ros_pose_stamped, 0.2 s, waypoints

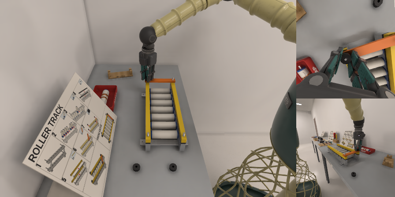R 769 -236 115, 0 0 -100, -97 26 0, 25. Base. Camera 466 578 665, 26 -73 -63, -93 -36 2
pose: {position: {x: 0.7690, y: -0.2355, z: 0.1150}, orientation: {x: -0.608, y: 0.794, z: 0.001, w: 0.000}}
gripper: {position: 0.0250}
base: {forward: 0.0000, left: 0.0000, turn_left: 0.000}

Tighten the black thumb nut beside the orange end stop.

pose: {position: {x: 0.7688, y: -0.2351, z: 0.1158}, orientation: {x: -0.608, y: 0.794, z: 0.001, w: 0.005}}
gripper: {position: 0.0372}
base: {forward: -0.0001, left: 0.0000, turn_left: 0.000}
